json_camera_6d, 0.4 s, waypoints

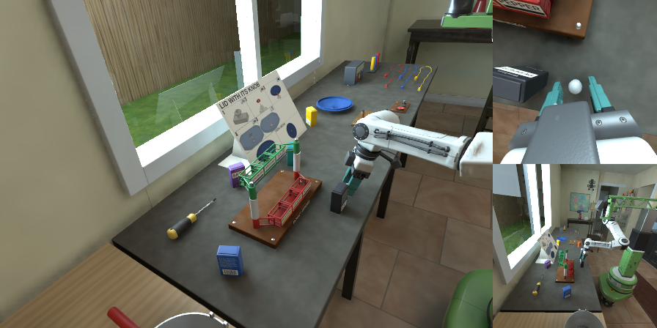R 328 69 927, -19 79 59, 21 -55 81, 50. Base. Camera 622, -10 -83 -54
{"arm": {"position": [0.328, 0.069, 0.927], "rotation": [-0.958, -0.280, 0.064, 0.215, -0.550, 0.807], "gripper": 0.050}, "base": [0.000, 0.000, 0.000]}

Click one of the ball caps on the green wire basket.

{"arm": {"position": [0.327, 0.075, 0.930], "rotation": [-0.958, -0.279, 0.064, 0.215, -0.550, 0.807], "gripper": 0.001}, "base": [0.000, 0.000, 0.000]}
